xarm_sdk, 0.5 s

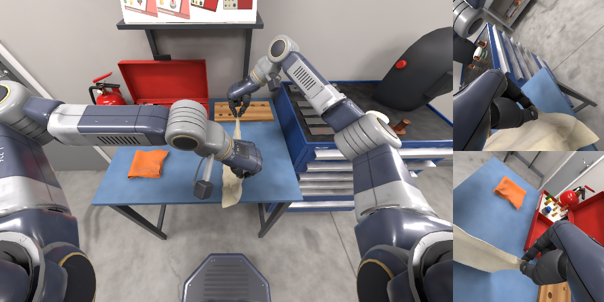R 594 -41 1068, 0 0 -100, 6 100 0, 0, tips 14 41 124, 16 52 126, 6 45 63, -10 43 56, -22 42 51. L 342 -46 1062, 17 0 -99, -1 100 0, 0, tips 15 -42 126, 16 -54 126, 7 -45 63, -10 -43 56, -22 -42 51. Base. Head 0 52. Camera 110 0 1470, 61 0 -79, 0 -100 0
right.set_servo_cartesian([593.9, -41.3, 1068.5, 180.0, -0.1, 176.4])
right.set_gripper_position(0)
right.move_thumb(13.6, 40.5, 124.0)
right.move_index(16.5, 52.2, 125.6)
right.move_middle(6.3, 45.2, 62.6)
right.move_ring(-10.1, 42.8, 55.8)
right.move_little(-21.9, 41.6, 50.9)
left.set_servo_cartesian([342.1, -46.0, 1062.5, 179.9, 9.9, -179.2])
left.set_gripper_position(0)
left.move_thumb(15.3, -42.3, 125.6)
left.move_index(16.3, -53.6, 126.2)
left.move_middle(6.5, -45.0, 62.9)
left.move_ring(-10.0, -43.4, 55.7)
left.move_little(-21.9, -42.0, 50.9)
base.move(0.0, 0.0, 0.0)
head.move(0.0, 51.9)

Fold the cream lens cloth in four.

right.set_servo_cartesian([594.7, -66.1, 1041.7, 180.0, -0.2, 176.4])
right.set_gripper_position(2)
right.move_thumb(16.2, 51.2, 120.4)
right.move_index(18.6, 40.0, 120.8)
right.move_middle(6.3, 44.5, 62.8)
right.move_ring(-10.6, 42.1, 56.3)
right.move_little(-21.4, 41.4, 51.4)
left.set_servo_cartesian([343.0, -70.9, 1037.2, 180.0, 10.0, -179.2])
left.move_thumb(16.1, -57.2, 120.4)
left.move_index(18.8, -37.3, 120.2)
left.move_middle(6.5, -45.1, 62.9)
left.move_ring(-10.4, -43.0, 55.7)
left.move_little(-21.5, -42.0, 50.9)
